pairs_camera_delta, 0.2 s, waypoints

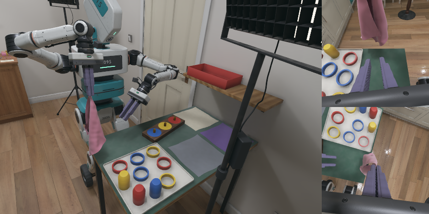R -305 -61 793, 1 97 23, -70 17 -69, 2. L -202 55 994, -56 81 -17, -73 -38 57, 24. Base. Camera 723, 8 -87 -48

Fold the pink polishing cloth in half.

R: position x=+0 y=+1 z=+0 rotation rx=-0.5 ry=+6.1 rz=+3.4 grip=-2 | L: position x=+0 y=+0 z=+0 rotation rx=+0.1 ry=+0.0 rz=-0.1 | base forward=+0 left=+0 turn_left=+0.0
